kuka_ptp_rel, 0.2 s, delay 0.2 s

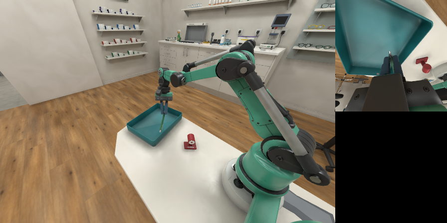R joints 6 51 115 11 104 45, 395 -11 76, -21 21 -95, -76 -65 3, 8. Camera 63 280 402, 58 -55 -59, -69 -73 0

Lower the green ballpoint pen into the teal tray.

PTP_REL {A1 0.44, A2 2.24, A3 -2.10, A4 0.31, A5 -0.27, A6 0.26}
GRIP(0.0)
